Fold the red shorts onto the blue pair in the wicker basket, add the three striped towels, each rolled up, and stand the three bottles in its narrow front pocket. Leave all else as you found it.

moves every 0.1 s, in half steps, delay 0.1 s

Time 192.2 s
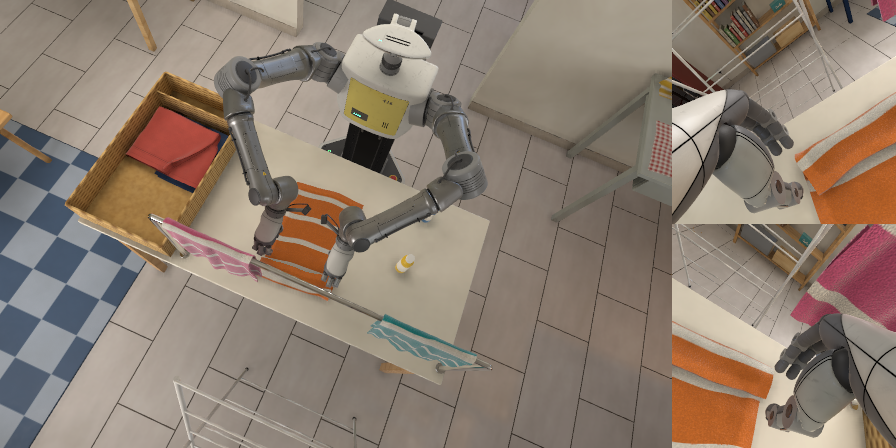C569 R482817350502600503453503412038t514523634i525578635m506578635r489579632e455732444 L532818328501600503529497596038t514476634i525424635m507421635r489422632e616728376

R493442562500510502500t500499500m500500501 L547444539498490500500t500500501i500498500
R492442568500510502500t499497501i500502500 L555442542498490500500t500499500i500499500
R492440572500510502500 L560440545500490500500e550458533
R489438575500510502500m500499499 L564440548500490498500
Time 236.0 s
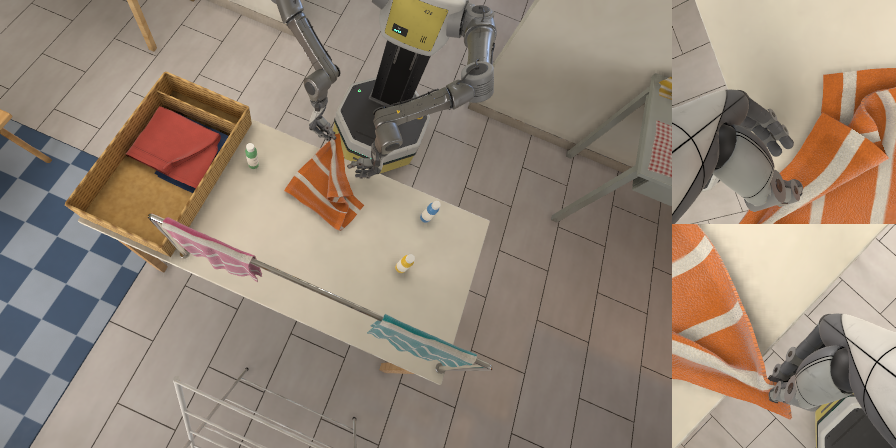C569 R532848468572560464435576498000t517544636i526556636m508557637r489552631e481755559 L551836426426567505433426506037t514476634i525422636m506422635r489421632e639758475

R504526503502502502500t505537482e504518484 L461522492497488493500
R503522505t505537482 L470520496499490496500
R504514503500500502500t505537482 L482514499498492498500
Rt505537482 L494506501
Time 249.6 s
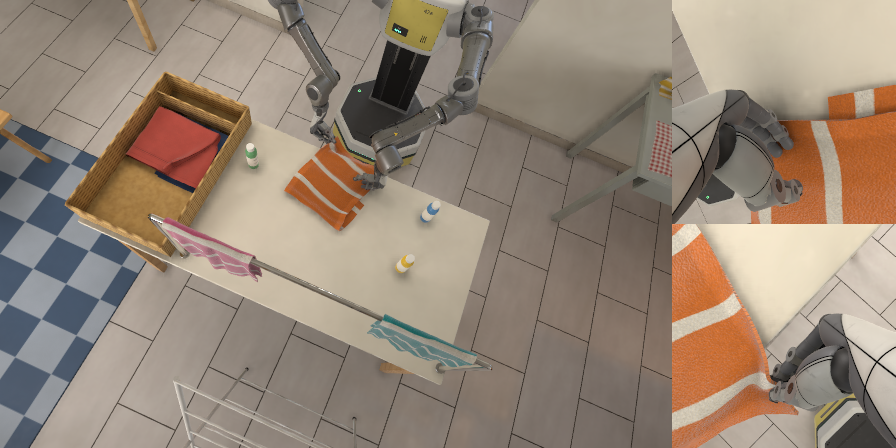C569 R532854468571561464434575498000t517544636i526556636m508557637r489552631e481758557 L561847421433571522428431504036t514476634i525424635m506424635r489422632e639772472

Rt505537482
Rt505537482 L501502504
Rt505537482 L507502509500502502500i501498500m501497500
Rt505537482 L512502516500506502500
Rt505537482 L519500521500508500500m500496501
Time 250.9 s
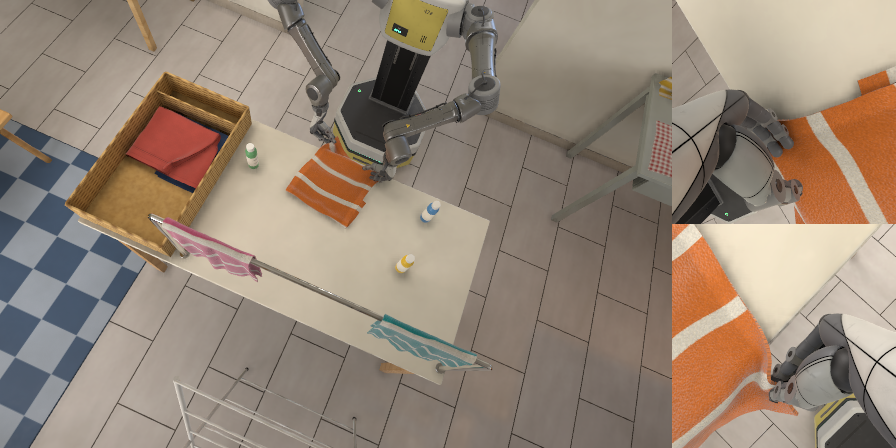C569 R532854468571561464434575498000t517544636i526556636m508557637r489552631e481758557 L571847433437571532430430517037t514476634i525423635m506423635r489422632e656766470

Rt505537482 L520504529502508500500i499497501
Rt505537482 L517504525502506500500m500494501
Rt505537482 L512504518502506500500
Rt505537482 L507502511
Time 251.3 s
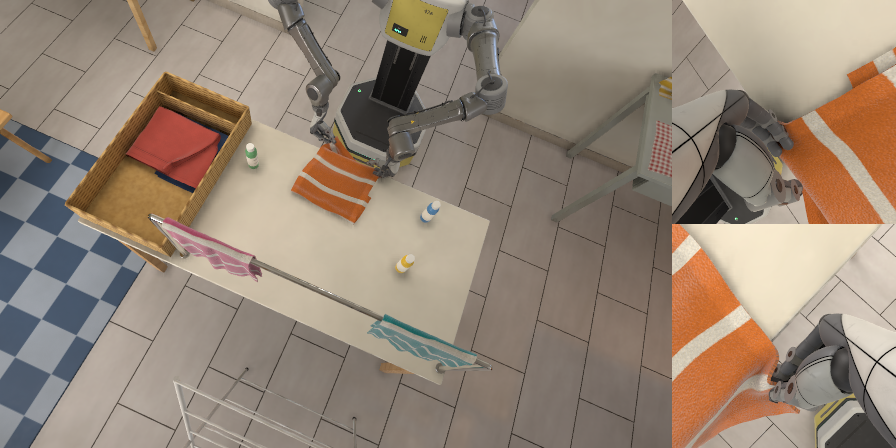C569 R532854468571561464434575498000t517544636i526556636m508557637r489552631e481758557 L574847438439571535431430520038t514476634i524424636m506421636r489422632e660765469

Rt505537482
Rt505537482 L504502503
Rt505537482 Li501496500m501499500
Rt505537482 Li501495500
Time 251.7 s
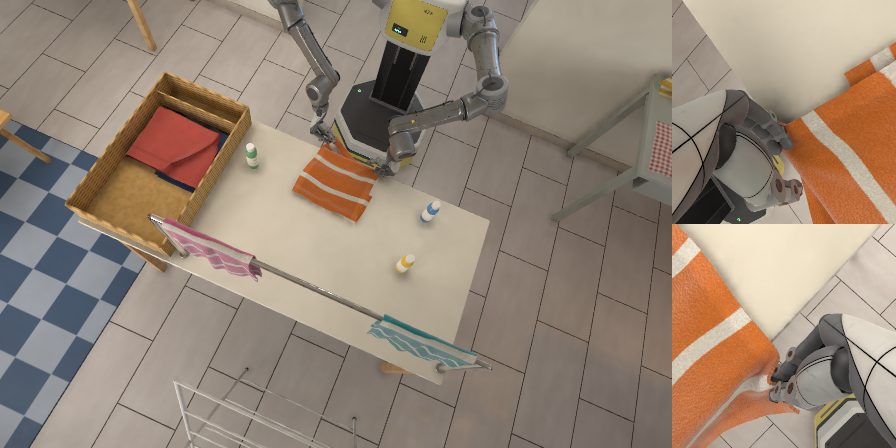C569 R532854468571561464434575498000t517544636i526556636m508557637r489552631e481758557 L574847438439570536431430520038t514476634i524424636m506420636r489422632e661765469

Rt505537482 Lm501500500
Rt505537482
Rt505537482 Lm500501499
Rt505537482 Li500494500
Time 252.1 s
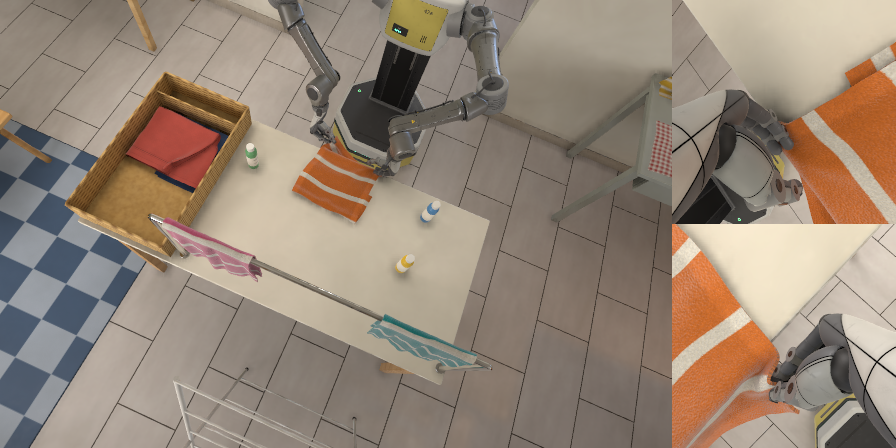C569 R532854468571561464434575498000t517544636i526556636m508557637r489552631e481758557 L574847438439570536431430520038t514476634i525424635m507420636r489422632e661765469

Rt505537482 Li500494501m500501500
Rt505537482 Lm500501500
Rt505537482 Li501494501
Rt505537482 Li501493501m500502500
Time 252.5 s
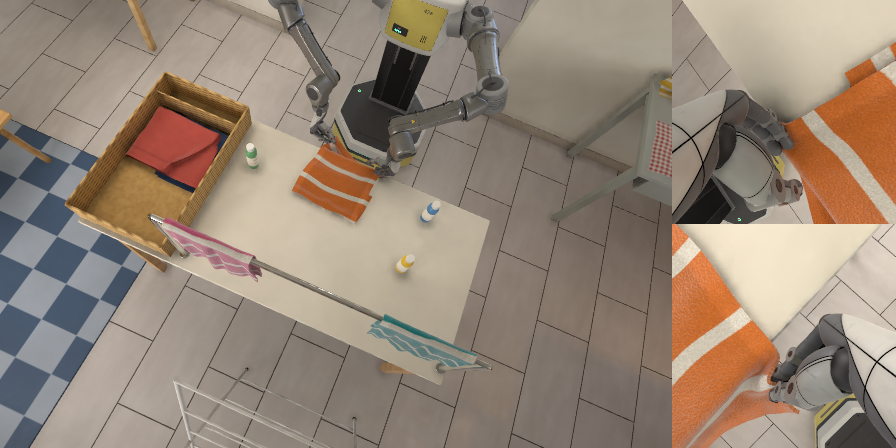C569 R532854468571561464434575498000t517544636i526556636m508557637r489552631e481758557 L574847438439570536431430520037t514476634i525424635m506421635r489422632e661765469

Rt505537482
Rt505537482
Rt505537482 L504500503i500493501
R502500502500498502500t505537482 L508490501498500502500
R499504504498496502500t505537482 L514480502497500504500i500493501
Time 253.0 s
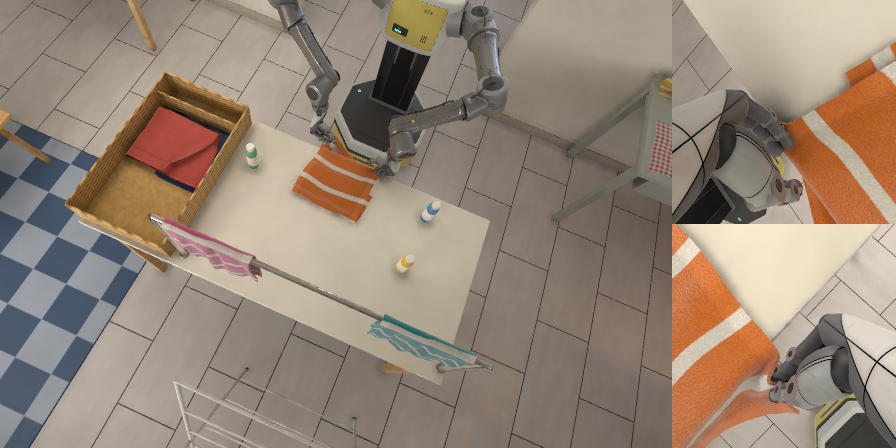C569 R532854468570562465434575498000t517544636i526556636m508557637r489552631e481758557 L574846438439570536432430521038t514476634i525421636m506422635r489422632e662764469

R499508506495496503500t505537482 L528478504495502507500
R499510508493496503500t505537482 L537486507490504513500i500501500
R501510508492494501500t505537482 L549498513488506514500i500505499
R499512508492494501500t505537482 L556508516488508514500
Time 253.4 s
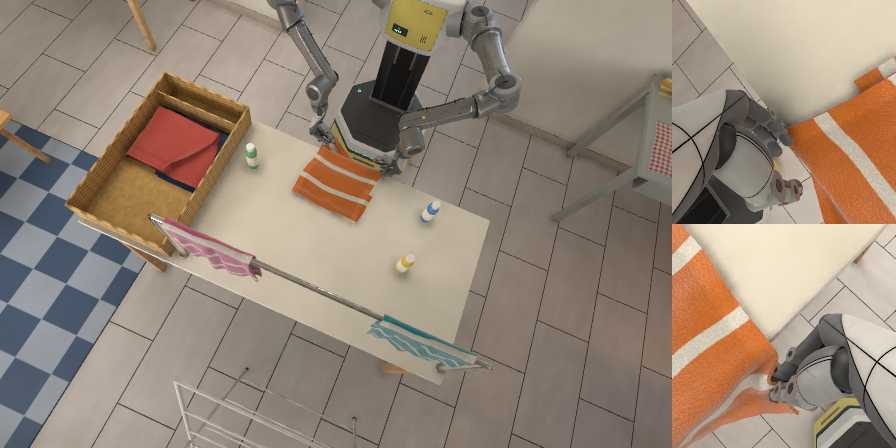C569 R532856469571561465433573492000t517544636i526556636m508557637r489552631e480761558 L582844440434568533438426527039t514476634i525419636m506423635r489422632e674761470

R497514508490494501500t505537482 L558514520488508516500
R497514508490494501500t505537482 L557518522488506516500i500501500e577506513
R497514508492494501500t505537482 L548520521486508516500i500501500e565508513
R499514506492494501500t505537482 L536522517484510516500e555516512
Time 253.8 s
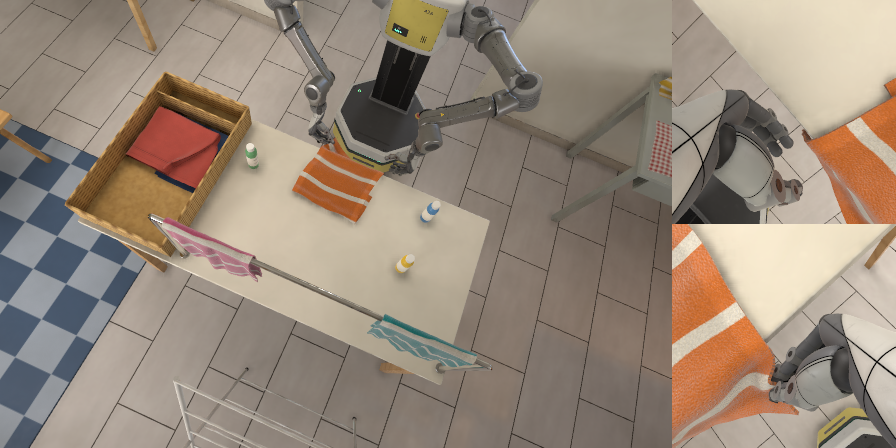C569 R531860471572560464433572484000t517544636i526556636m508557637r489552631e477765561 L593848444428563530449423539037t514476634i525422635m506423635r489422632e692762473

R499516506490494501500t505537482 L530528514481512518500e551524511
R497518506488494498500t505537482 L525534512479512519500
R497518506488494498500t505537482e483546520 L520542513479512519500
R497520506490494499500t505537482e485550518 L516546512479512519500
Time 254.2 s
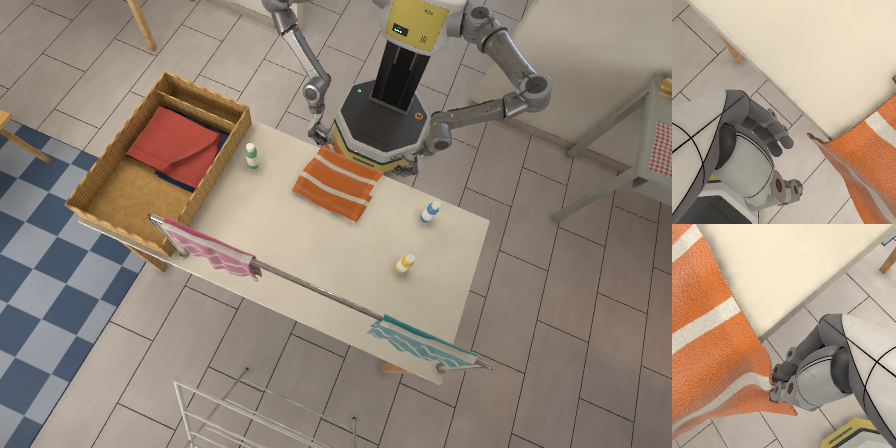C569 R531864471574557464434571475000t517544636i526556636m508557637r489552631e474772564 L598855446423557528464424555037t514476634i525422635m506423635r489422632e703768476

R499516504492496499500t505537482e488542516 L511540510482510516500
R499510504494498499500t505537482e492532511 L507530507486508512500
R499504504t505537482 L503516505493504507500
R499502504498500500500t505537482
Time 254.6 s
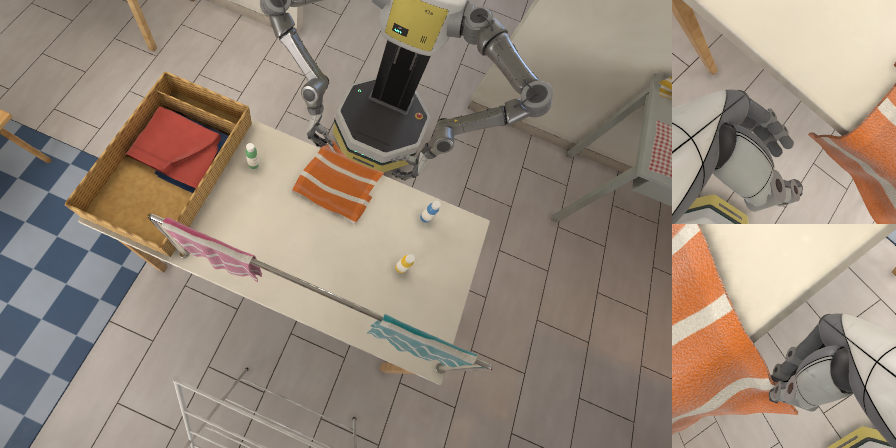C569 R531866472575555463435570471000t517544636i526556636m508557637r489552631e472779567 L600862447420553527474428564037t514476634i525422635m506423635r489422632e709777478

R500500502t505537482
Rt505537482
Rt505537482
Rt505537482
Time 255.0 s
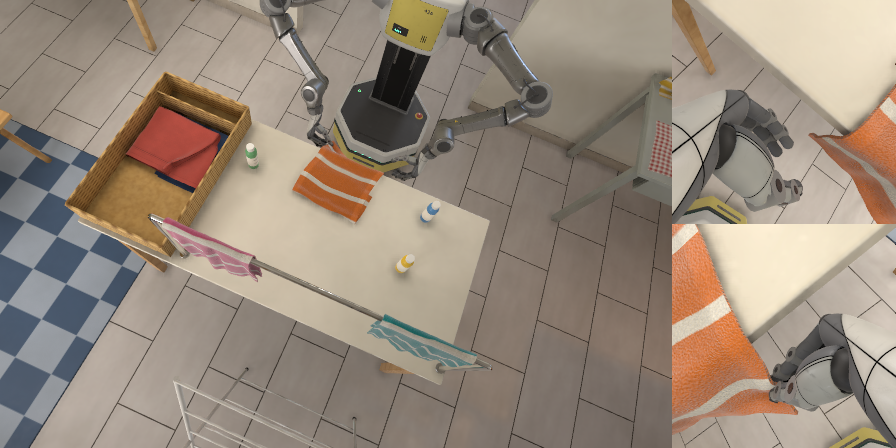C569 R531866472575555463435570471000t517544636i526556636m508557637r489552631e472779567 L600862447420553527474428564037t514476634i525422635m506423635r489422632e709777478

Rt505537482
Rt505537482
Rt504533485i494481492m497490494r500502500
Rt501516493i497494497m498499497r500509501
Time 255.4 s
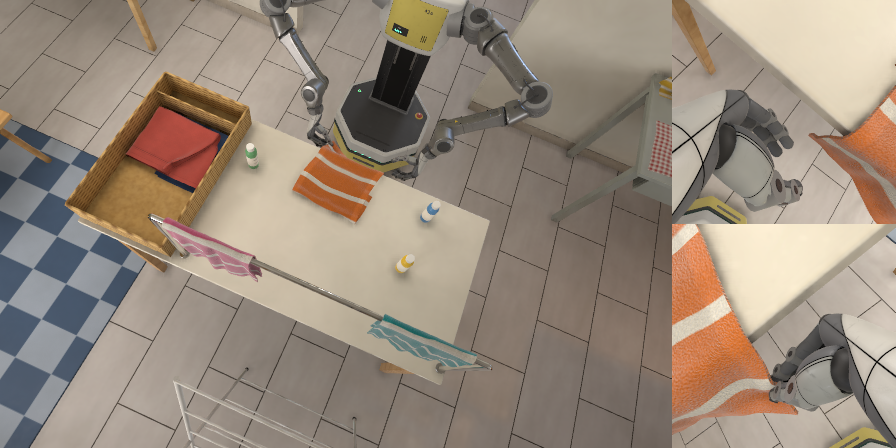C569 R531866472575555463435570471000t517543636i527556636m508558637r489552631e472779567 L600862447420553527474428564037t514476634i525422635m506423635r489422632e709777478

Rt499495498i499509499m499509498r500515500
Rt498488499i498515500m500512500r500518501
Rt498486499i499516498m500513500r500511499
Ri499510499m500506500
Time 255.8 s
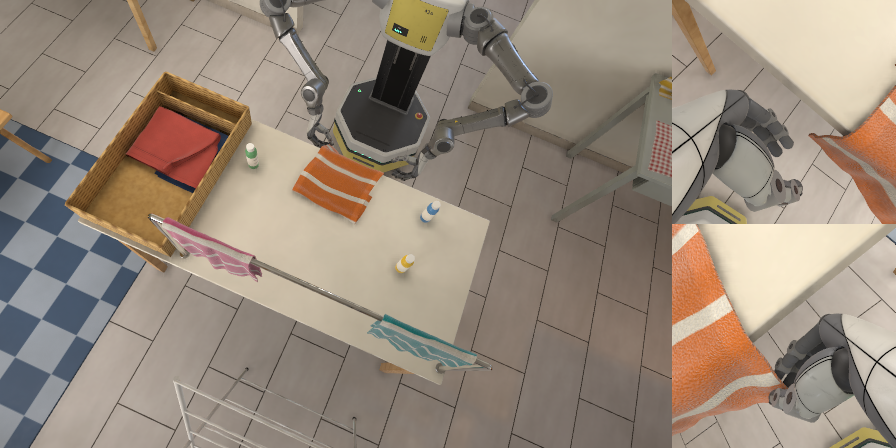C569 R531866472575555463435570471019t516533634i525568636m507569635r489570632e472779567 L600862447420553527474428564037t514476634i525422635m506423635r489422632e709777478

Rt499497500i500503500
hold
Ri500499500
Rt500501500i500499500
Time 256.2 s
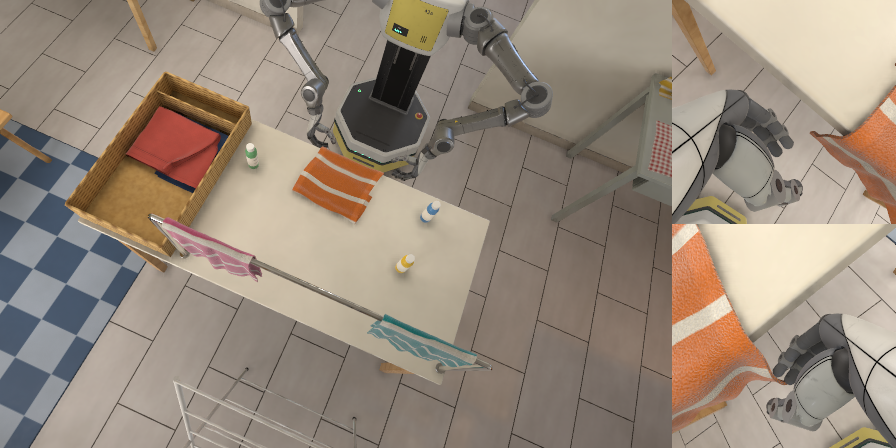C569 R531866472575555463435570471025t515530634i525571635m507571635r489571631e472779567 L600862447420553527474428564037t514476634i525422635m506423635r489422632e709777478

hold
hold
hold
hold
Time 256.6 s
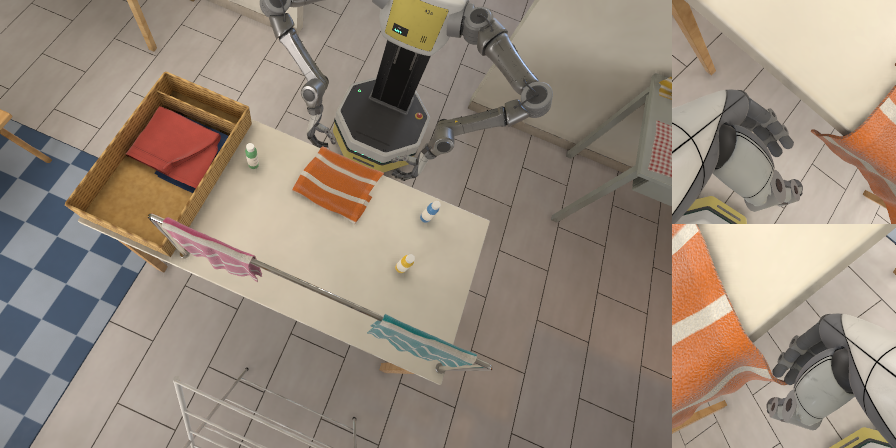C569 R531866472575555463435570471024t515531634i525571635m507571635r489571631e472779567 L600862447420553527474428564037t514476634i525422635m506423635r489422632e709777478

R491500509494500499500t500498500i500502500m500502500r500503501e492522517 L500504502495500503500
R478504513488502500500t499495500i500505500m500505500r500506501e482546542 L498510502491498509500e502516500
R469510518482504497500t499494500i500506500m500506500r500507500e480568558 L496514501484498512500e521564509
R469510520478504497500i500505500e480578570 L494516501480498515500e537602522
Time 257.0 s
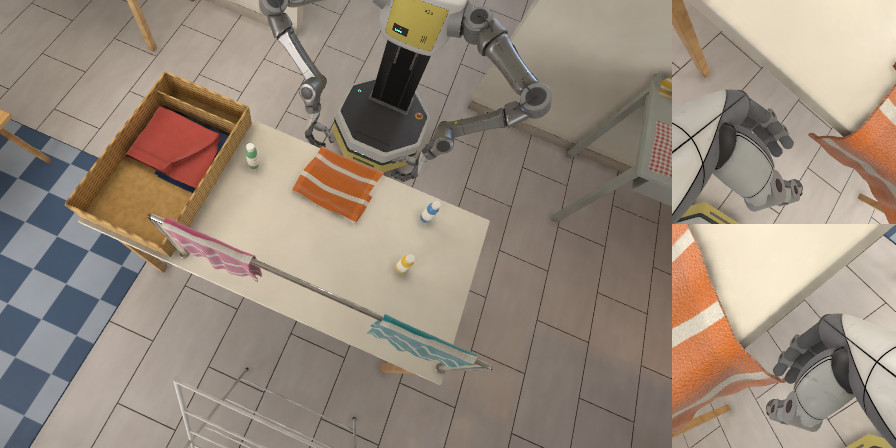C569 R526867474575551458434567466033t515526634i525575635m507575635r489576632e469788576 L599864447417551523477431569037t514476634i525422635m506423635r489422632e712784479

R478508515474506500500e488590571 L494518497477496517500e535612527
R486508510471506504500t500499500e497600564 L492518497477494519500e527616534
R491508505469506504500e508606560 L493516495475492519500e521616539
R494508501469508504500e518610555 L491514493475492517500e514618544
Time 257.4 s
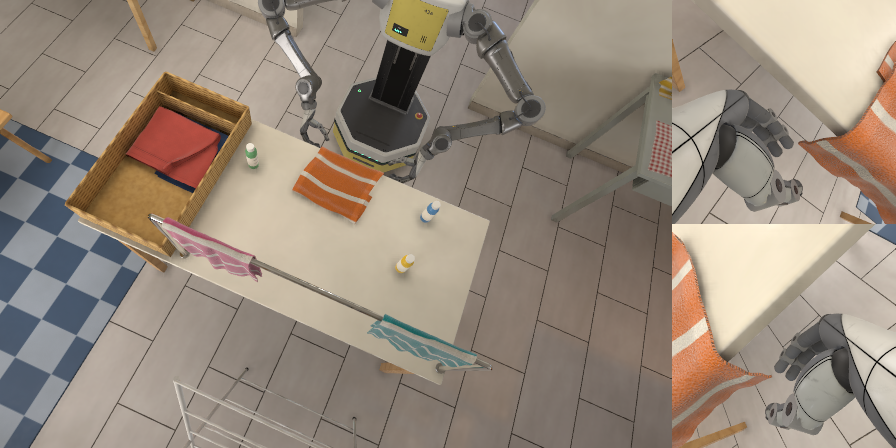C569 R522869475572544446431558456037t514524634i525578635m507577635r489578631e467807590 L597867445411543512483442580037t514476634i525422635m506423635r489422632e718807486

R494504497471510506500e527612550 L489508492473490516500e505618549
R497502492471510508500e536614544 L489506490472490514500e497616552
R502502486470510510500e548614533 L488504488472490512500e486614555
R505500482472510512500e557612526 L486502486472490512500e478612557
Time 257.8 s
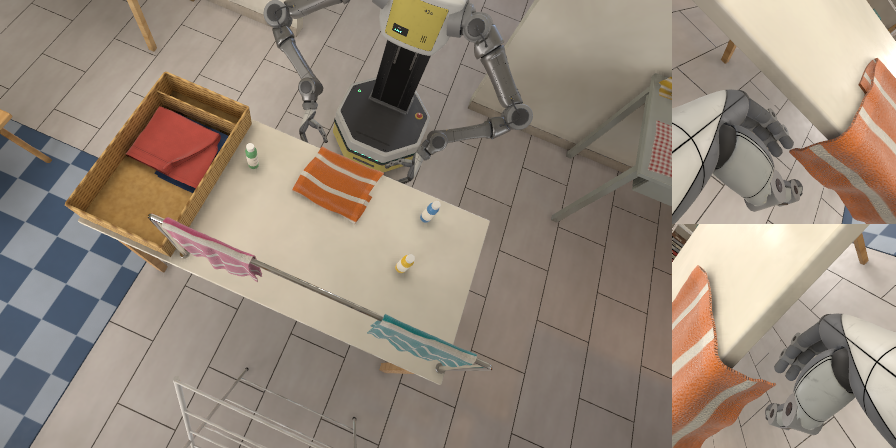C569 R521869472565536433425543450037t514524634i525578635m507577635r489578631e474830599 L594868442407536499482457589037t514476634i525422635m506423635r489422632e718830496

R505498477472510512500e568612518 L484502484472490512500e467610562
R506496473472510512500e577606509 L486502484472490510500e458604565
R508496475477508509500e570586502 L488502486479490509500e460584557
R507498483483506506500e559564500 L491502491485492508500e465564544
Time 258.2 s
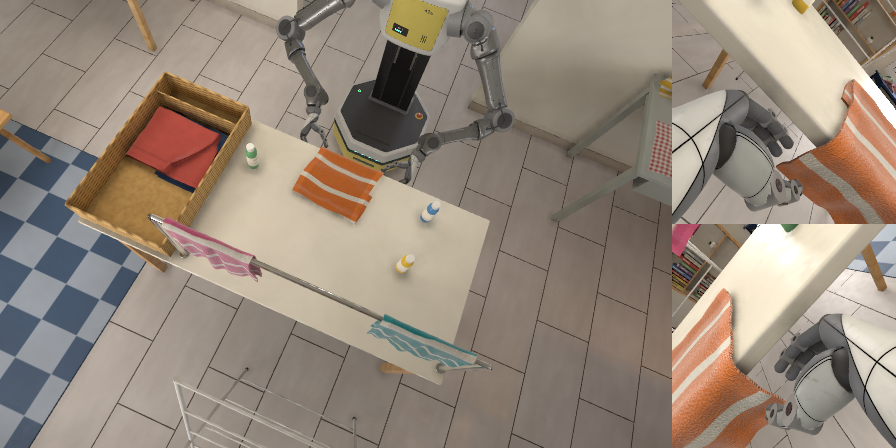C569 R522868467558528424419526448037t514524634i525578635m507577635r489578631e488849602 L590868438405528487479473594037t514476634i525422635m506423635r489422632e711850508

R503498490492504503500e536538499 L497500495491496505500e478536525
R502498498496502501500e516516498
hold
L500498500
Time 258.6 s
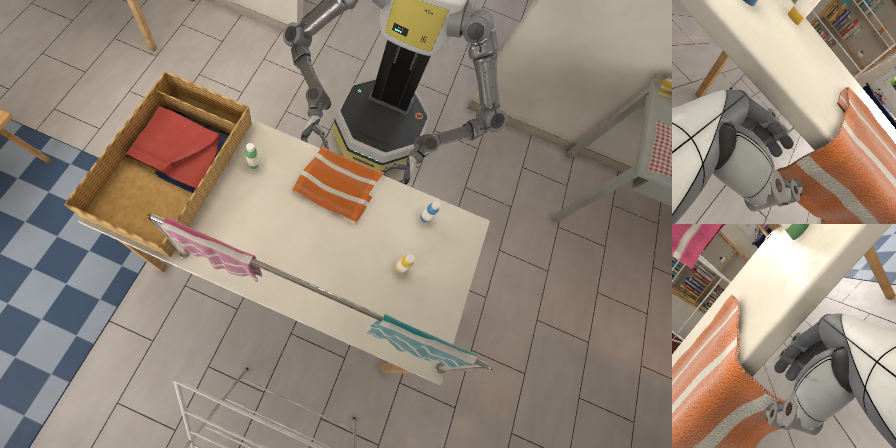C569 R522868465556526422418523448037t514524634i525578635m507577635r489578631e492854602 L590869437405526484478477595037t514476634i525422635m506423635r489422632e708854511

hold
hold
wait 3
R502498500
R505502497 L498498500
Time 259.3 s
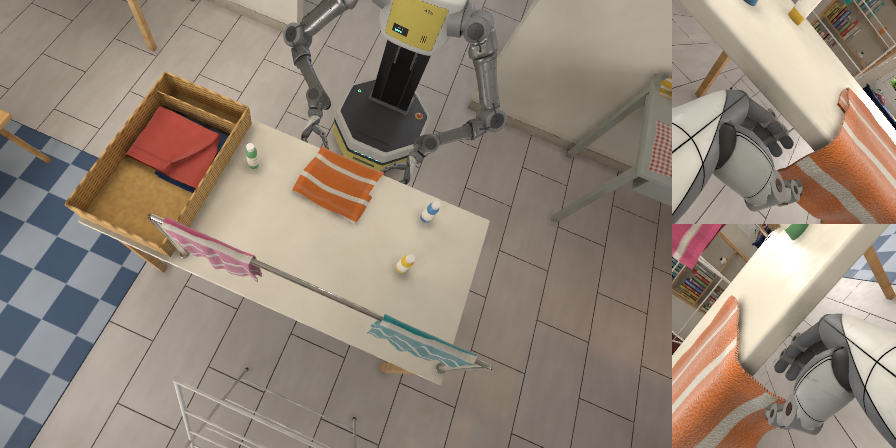C569 R522868465556526422418523448037t514524634i525578635m507577635r489578631e492854602 L590869437405526484478476595037t514476634i525422635m506423635r489422632e708854511

R507508493e519518493 L494498499e487512504
R511514492e533530493 L490496499e481516507
R516514490500502500500e538532489 L488496500e479516505
R520508489e536528487 L485496504498498500500
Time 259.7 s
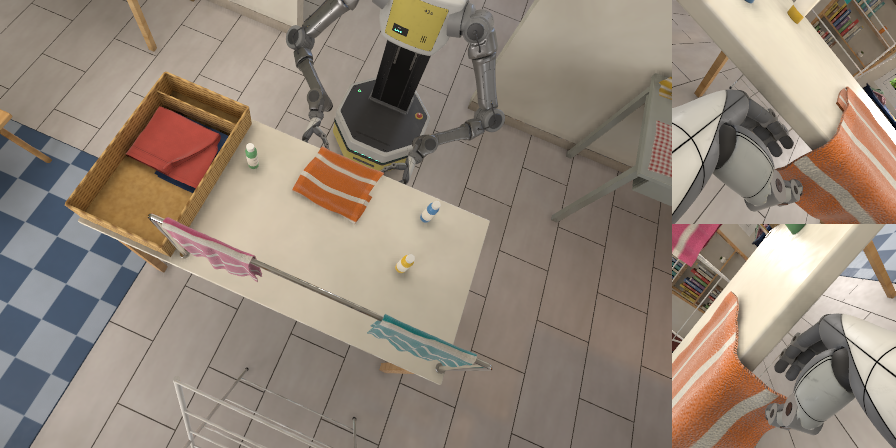C569 R524871463556526422418523448037t514524634i525578635m507577635r489578631e498859600 L588868437405526484478476595037t514476634i525422635m506423635r489422632e705857512

R523504491e530522486 L483498508
R525500492e524516485 L480498509e475516508
R525498492 L478498511e472520512
R521498493 L480498509e474518510
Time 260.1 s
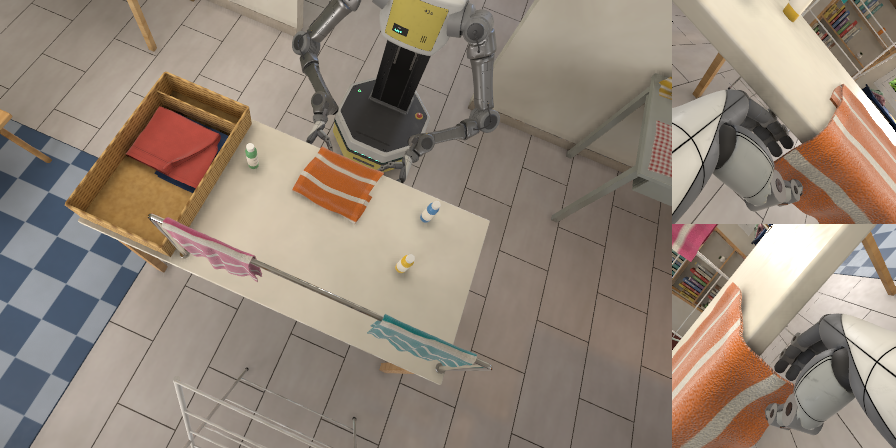C569 R529872461556526421417523449037t514524634i525578635m507577635r489578631e504863598 L584868438405526484477477595037t514476634i525422635m506423635r489422632e700860514

R515500494 L487498506e479514509
R510498497 L493498505e487510506
hold
hold
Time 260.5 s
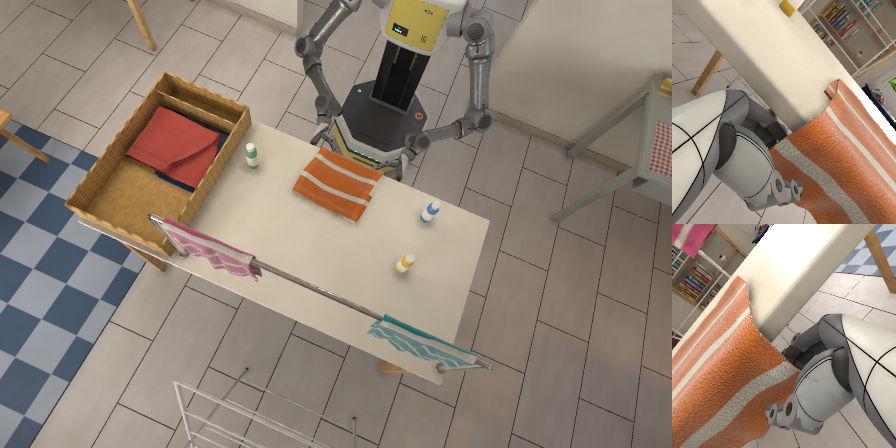C569 R532872460556526421417523449037t514524634i525578635m507577635r489578631e505864597 L581868439405526484477477595037t514476634i525422635m506423635r489422632e698862516

hold
R500500502t501504500i500496500m500497500r500497500 L502500500t500497500i500503500m500504500r500504500
R497500504t501505500i500495500m500496500r500496500 L504500501t501496500i500505500m500505500r500506500
R497500506t501505500i500495500m500496500r500496500 L504500503t501496500m500505500r500506500
R499502506t501504500i500495500m500496500r500496500 L504500503t501496500i500505500m500505500r500506500
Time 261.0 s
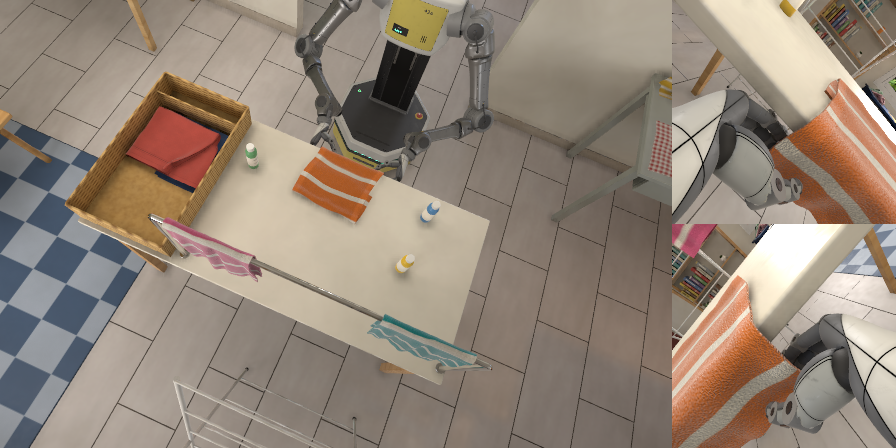C569 R531872460556526421417523449030t515528634i525574635m507574635r489575631e505864597 L582869439405526483477477595030t515473634i525426635m506427635r489427632e698863516

R499502504t501504500i500495500m500496500r500496500 L506500503t501496500i500505500m500505500r500506500
R497500504t501504500i500495500m500496500r500496500 L506502503i500505500m500505500r500506500
R497500506t501504500i500495500m500496500r500496500 L504502503t501496500i500505500m500505500r500506500
Rt501504500i500495500m500496500r500496500 L504500503i500505500m500505500r500506500
